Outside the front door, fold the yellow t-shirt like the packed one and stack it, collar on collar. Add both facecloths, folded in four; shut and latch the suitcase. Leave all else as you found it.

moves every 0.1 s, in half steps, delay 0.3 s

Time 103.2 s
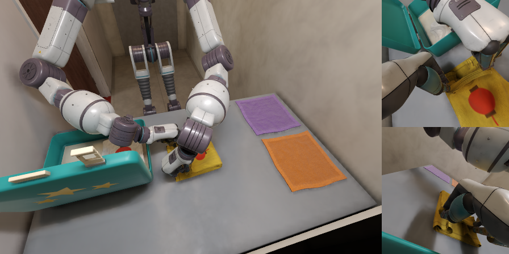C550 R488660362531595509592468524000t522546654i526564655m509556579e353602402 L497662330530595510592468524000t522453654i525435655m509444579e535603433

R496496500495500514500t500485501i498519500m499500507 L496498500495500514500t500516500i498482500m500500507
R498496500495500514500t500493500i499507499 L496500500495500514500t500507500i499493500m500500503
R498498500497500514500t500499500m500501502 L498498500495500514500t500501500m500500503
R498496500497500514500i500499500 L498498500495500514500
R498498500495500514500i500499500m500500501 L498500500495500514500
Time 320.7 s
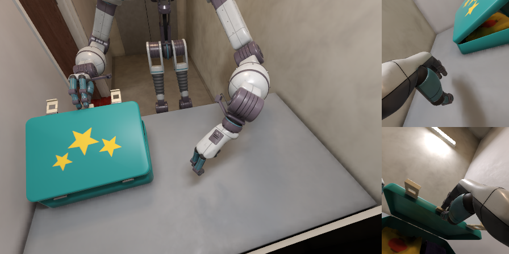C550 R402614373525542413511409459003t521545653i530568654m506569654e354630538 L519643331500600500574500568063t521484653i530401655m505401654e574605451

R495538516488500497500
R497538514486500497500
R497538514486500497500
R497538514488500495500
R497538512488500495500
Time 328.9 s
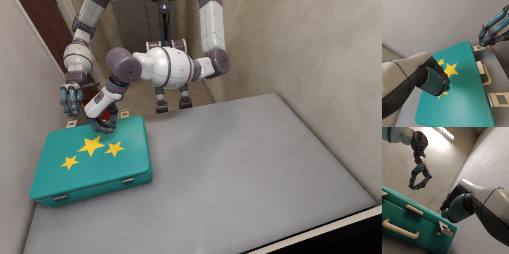C550 R377635383524546414512411456000t521549653i530564655m506563654e334610548 L426626357500600501580500560000t521451653i530436654m506437654e531608438

R488502497 L467504506e504466478
R490504497 L475506506e503474484
R490504497 L479506507e499480488
R490506497 L481512507e499486492
R492504497t501503500i499498499 L482512505e499488492
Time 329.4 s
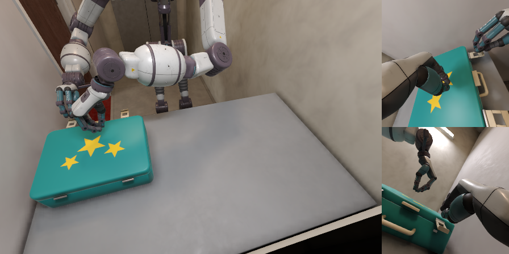C550 R373635382523547415513412455000t521549652i530564655m506563654e332608546 L413628360501600500581500559000t521451653i530436654m506437654e530597430

R492504497 L484510503e499486492
R494506498 L488514503e501488492
R494504498 L490512501e503486492
R496504498 L492512501e503486492
Ri500497499 L494510502e503484492
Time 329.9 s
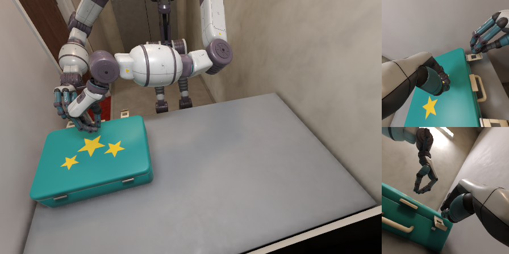C550 R371637381523547415513412455000t521550653i530564655m506563654e331607545 L409631361500600500581500559000t521451653i530436654m506437654e530593427

L494512502e505486492
Rt501502499i500498499 L498512500e507486492
L500510500e507486492
L500506500e504490496
hold
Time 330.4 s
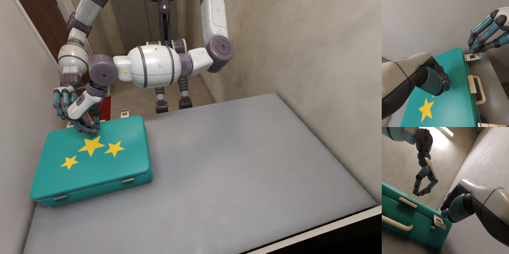C550 R370637381523547415513412455000t521550653i530564655m506563654e330607545 L407634362500600500581500559000t521451653i530436654m506437654e530590426

hold
hold
L500510500
R498500500 L500522500
L500526500
R500500500 L500524500
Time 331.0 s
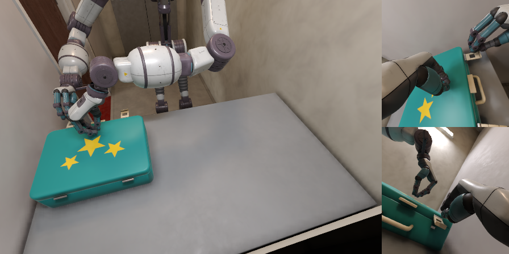C550 R370637381523547415513412455000t521550652i530565654m506563654e330607545 L407635361500600500581500559000t521451653i530436654m506437654e531588425

L500520500
L500524500t502490497i499507498m500502499
Lt503481493i499513495m501505497
L500528498t504476490i499516493m501507496
Lt504477491
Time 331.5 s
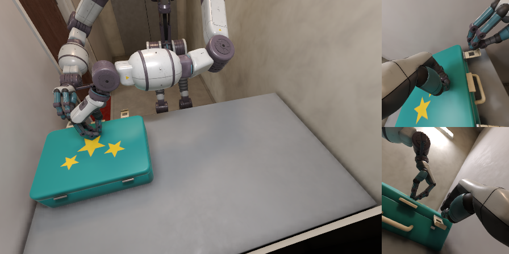C550 R371637381523547415513412455000t521550652i530565654m506563654e330607545 L407638362500600500581500559000t520450653i530436654m506437654e530590426

hold
L504528500
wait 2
R498502496
R498506496
R498510496
R498512496
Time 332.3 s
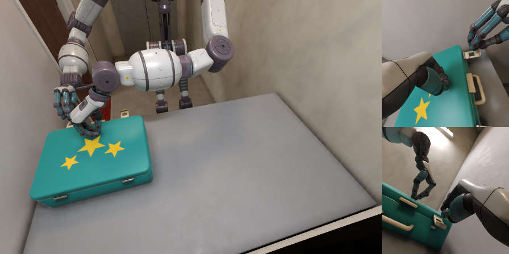C550 R370637381523547415513412455000t521550652i530565654m506563654e330607545 L406639361499600500581501559000t520448652i529438654m506439653e530590426

R498512496500498498500
R498512496
R498512496
R498512496
R498514496
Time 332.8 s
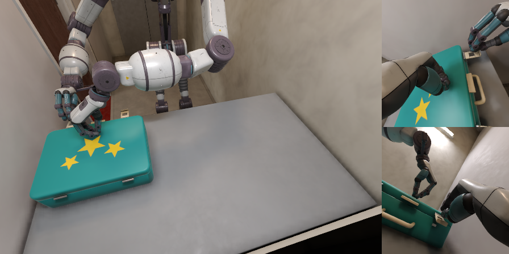C550 R370640381524547415513412455000t521550652i530565654m506563654e330607543 L406639361499600500581501559000t520448652i529438654m506439653e530590426

R498514496
R500514496
R500512496
R498512496
R498514496
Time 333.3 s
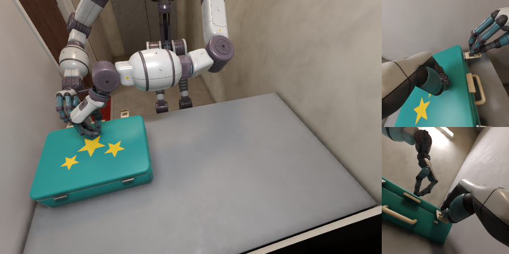C550 R370643381524547415513412455000t521550652i530565654m506563654e330607542 L406639361499600500581501559000t520448652i529438654m506439653e530590426

R498514496
R498514496
R500514496
R500514494
R500512494t500501500
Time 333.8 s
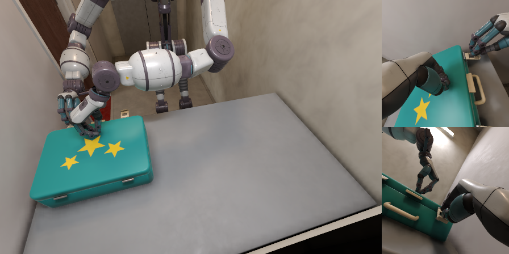C550 R370646381524546415513411455000t521550652i530565654m506563654e330608542 L406639361499600500581501559000t520448652i529438654m506439653e530590426

R498512494
R498514494
R498514494
R500514494t501502499
R500514494
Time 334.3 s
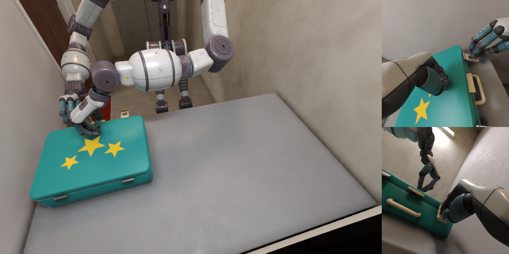C550 R370649380524547415513411455000t520550653i530565654m506563654e331610540 L406639361499600500581501559000t520448652i529438654m506439653e530590426

R500514494
R498514494
R498514494
R500514494
R500514496e495498492
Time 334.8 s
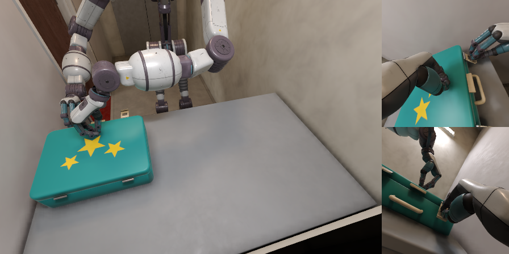C550 R371652379524546415513411455000t521550652i530565654m506563654e332611539 L406639361499600500581501559000t520448652i529438654m506439653e530590426

R500514496e495496492
R498514496e498500494
R498514494e502504494 L502530500
R500516494e502506494
R501512490e503506492
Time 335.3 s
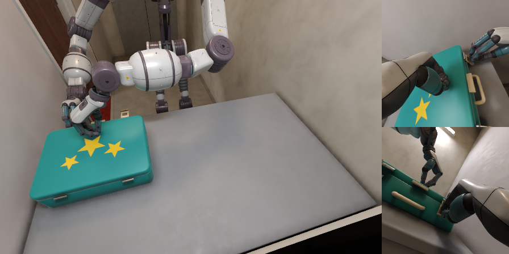C550 R371655378524546415513411455000t521550652i530565654m506563654e331611537 L406639361499600500581501559000t520448652i529438654m506439653e530590426

R501512490e503506492
R501510488e503506490
R501510488t501506498i500495498m500498499e503506492
R501508488t502510498i500493498m500497499e503506492
R501506490t502508498i500494498e502504494
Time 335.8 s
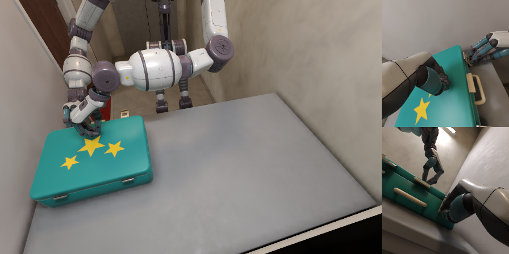C550 R371657377524546415513411455000t521550652i530564654m506563654e332613535 L406639361499600500581501559000t520448652i529438654m506439653e530590426

Rt501504500i499496499m500498500e500502498
hold
hold
Rm500498499
Rt502502499i500498499m500499499
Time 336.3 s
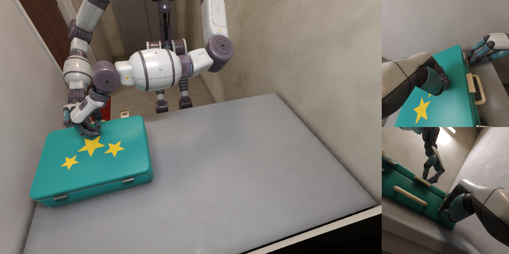C550 R372658376524546415513411455000t520551653i530564654m506563654e332613534 L406639361499600500581501559000t520448652i529438654m506439653e530590426

Rt501501499
Rm500499500
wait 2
R501504492i501499500
R501504490
R501504488
R501504488
R503504488t501505498i500499499
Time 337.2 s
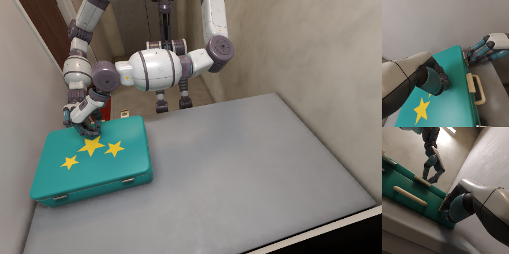C550 R372658375524546415513411455000t520549653i530563654m506563654e332614534 L406639361499600500581501559000t520448652i529438654m506439653e530591426

R503504486m500499499
R503504486m500500499
R503506486t502506499i499499500
R503506484t502508499i499498500
R503506482t502509498
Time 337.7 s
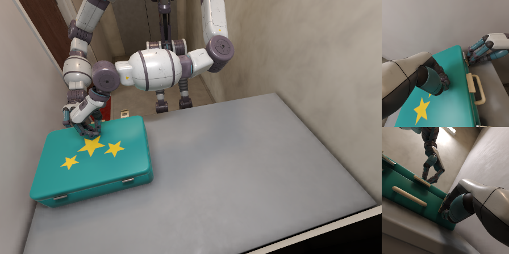C550 R372658375524546415513411455000t520548652i530561653m506562653e332614533 L406639362499600500581501559000t520448652i529438654m506439653e530591426

R501506482t502507498i500499500m500499500
R501506484 L502532500
hold
Ri500501500
hold
Rm500501500
R498504494i500499500
R496502506t503509498
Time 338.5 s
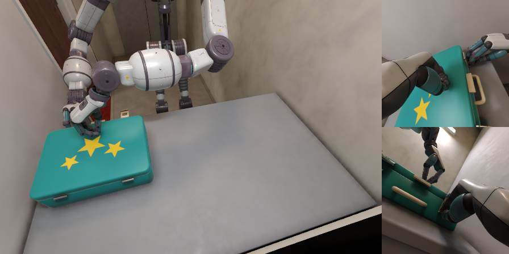C550 R372657374524546415513411455000t519548653i530560653m506561653e332614532 L406639362499600499581501559000t520448652i529438654m506439653e530591426

R493498516t503509498
R492496525t503509497i499496498m500499499
R496490530t502509497i499494497 L504532498
R504484530t503510496m500498499
R516478529t503511497i500493498 L504530498
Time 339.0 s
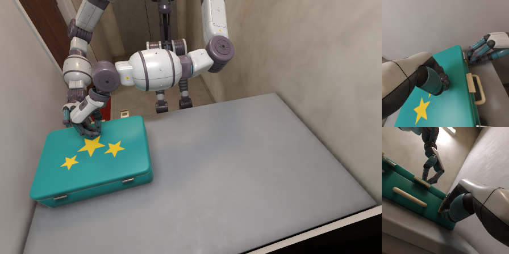C550 R372657377524547415513412455000t520550653i530563654m506563653e332613534 L406639361499600500581501559000t520448652i530438654m506439653e530590426

R526474528t503511496i500492497m500497499
R534472525t503512496i500491497
R539470517t503508498i499494498m500498500
R543472511t502500500i500499500m500501501
R545472511i500500499
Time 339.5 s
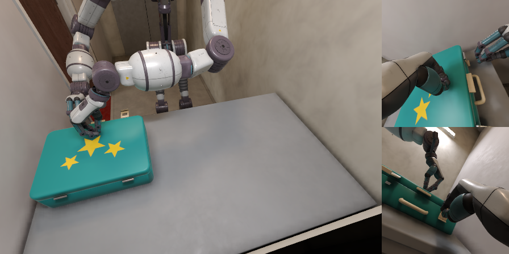C550 R375651386524547415513412455000t520551652i530563654m506562653e333610544 L406639361499600500581501559000t520448652i530438654m506439653e530590426

R547470511i501500499
R551470514t501502499
R553472514i500499500
R553476514
R553482514
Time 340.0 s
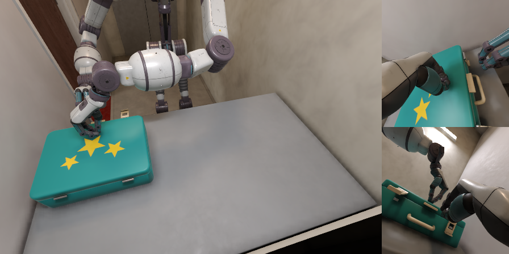C550 R388642390524547415513412455000t520550653i531564654m505563654e340613552 L406639361499600500581501559000t520448652i530438654m506439653e530590426

R553488514
R553494514
R551500512
R548504508
R548504504t501502500
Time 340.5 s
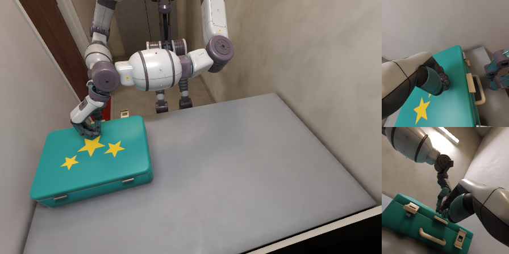C550 R404636395524547415513412455000t520550652i530564654m505563654e354621560 L406639361499600500581501559000t520448652i530438654m506439653e530590426

R546502499
R546504497
R542504497t502503499i499498499
R538506497
R532506496
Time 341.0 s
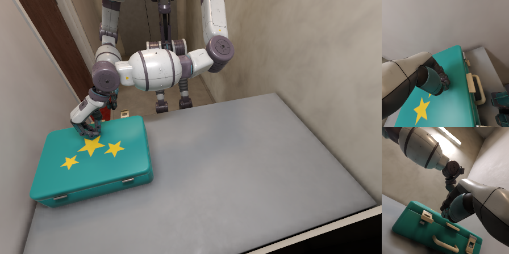C550 R417636397524547415513411455000t520550653i530564655m505563654e365627561 L406639361499600500581501559000t520448652i530438654m506439653e530590426

R528504496
R520504497t501502500
Ri500498500
hold
hold
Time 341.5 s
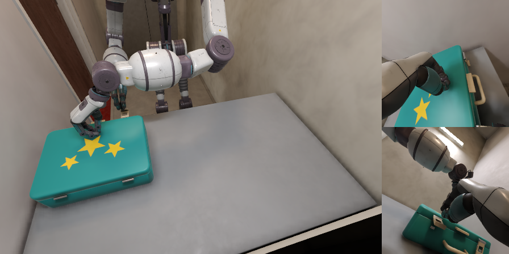C550 R426637397524547415513411455000t520550652i530564654m505563654e373631561 L406639361499600500581501559000t520448652i530438654m506439653e530590426

hold
hold
hold
R496504494
hold
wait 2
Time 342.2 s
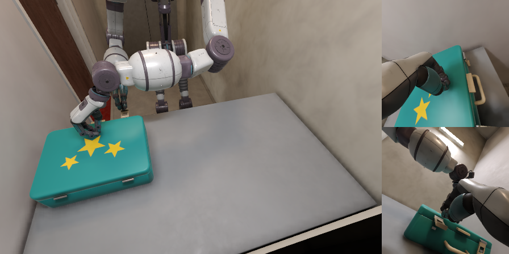C550 R426637397524547415513412455000t520550653i530564655m505563654e373631561 L406639361499600500581501559000t520448652i530438654m506439653e530590426

R500504496
R500508496
R500512498
R500514498
R500514496
R500514496
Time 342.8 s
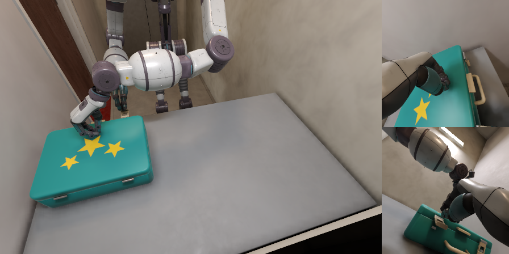C550 R426638396524547415513412455000t520550653i530564655m505563654e373631561 L406639361499600500581501559000t520448652i530438654m506439653e530590426

R500514498
R498514498
R498514498
R500514496
R500514496
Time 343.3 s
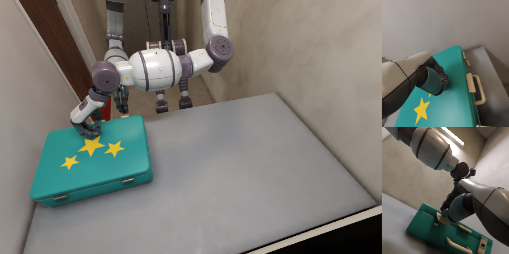C550 R426641397524547415513411455000t520550653i530564655m505563654e372631561 L406639361499600500581501559000t520448652i530438654m506439653e530590426

R498514496
R498514498i500499499
R498514498
R498514496502500500500t501502499
R500514496
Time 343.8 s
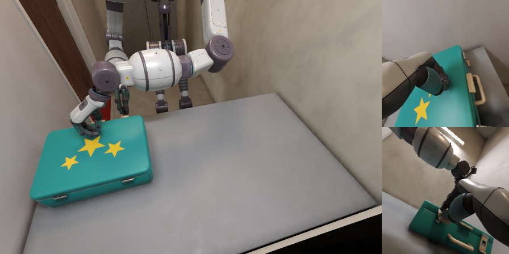C550 R426644397524547415513411455000t520550653i530564655m505563654e372631560 L406639361499600500581501559000t520448652i530438654m506439653e530590426

R500514494
R498514494
R498514494
R500514494
R500514494
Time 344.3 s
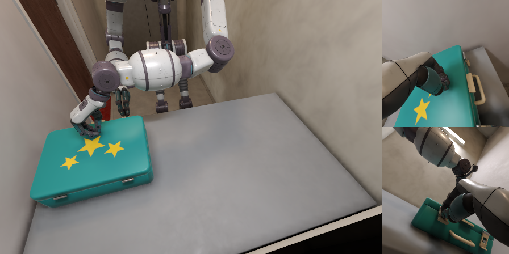C550 R427647396524547415513412455000t520550652i530565654m505563654e372631559 L406639361499600500581501559000t520448652i530438654m506439653e530590426

R500514494
R500514494
R498514494
R498514494
R498514494
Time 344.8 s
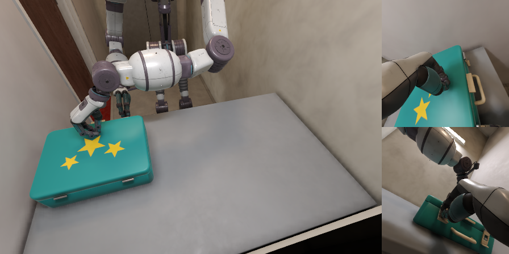C550 R427650396524547415513412455000t520550652i530565654m505563654e372632558 L406639361499600500581501559000t520448652i530438654m506439653e530590426

R500514494
R500514494
R498514494
R498514494
R500514496
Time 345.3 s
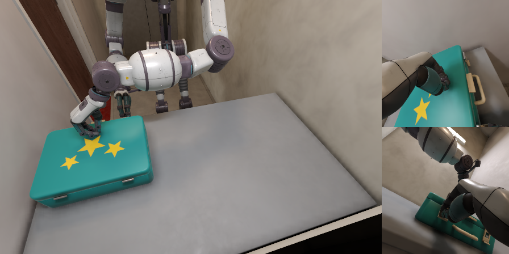C550 R427653395524547415513412455000t520550652i530565654m505563654e372633557 L406639361499600500581501559000t520448652i530438654m506439653e530590426

R500512494
R501512492
R501512490
R501512490
R501510490t502506498i500495498m501499499
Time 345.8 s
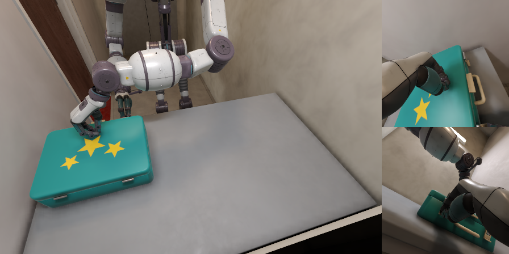C550 R427656394524547415513412455000t520550652i530565654m505563654e372633556 L406639361499600500581501559000t520448652i530438654m506439653e530590426

R501510488t502508498i500494498m501498499
R501506486t502509498i499493498
R503504486t502506499i499495499
R503506484t502504499i499497499
R501506480i500498499
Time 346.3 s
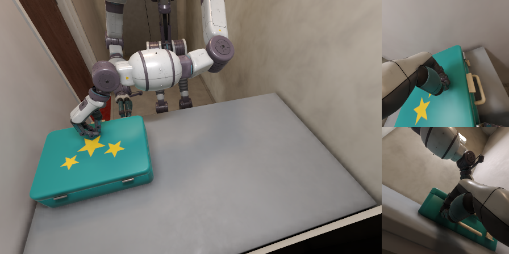C550 R428658392524547415513412455000t520551652i530563654m506563654e372635553 L406639361499600500581501559000t520448652i530438654m506439653e530590426

R504506478
R504506478m499500500 L502532500
Rt503508498
Ri500499500m500501500
Rt503510497i500498499
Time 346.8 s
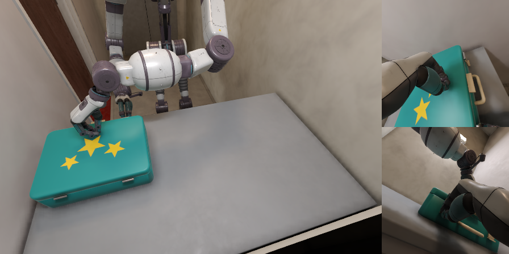C550 R428658391524547415513412455000t519549653i530560653m506561653e373635552 L406639362499600499581501559000t520448652i529438654m506439653e530591426

Rt503511497m501500500
Rt503508498i500499500m500501501
R501506488t503509498
R498506494t503510497i500498499
R498502504t502506498i500499500 Le502500502
R495498512t502506498m500499499 Le506492496
R491496519m500500499 L504530498e506490494
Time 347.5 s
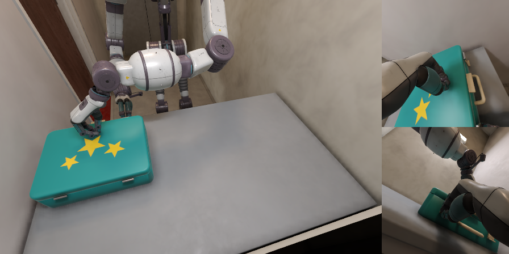C550 R428658391524547415513412455000t520549653i530561654m506562654e373635552 L406639362499600499581501559000t520448652i529438654m506439653e530591426

R488496525t502507498i499496498m500499499 Le506490494
R488490525i499496498 L504522498e508484495
R488486521t502508498i499495498 L506514500e511480493
R487484519t503509497 L506502502e513470487
R487482519t503510497i500493497m500498499 L508488503e513470489
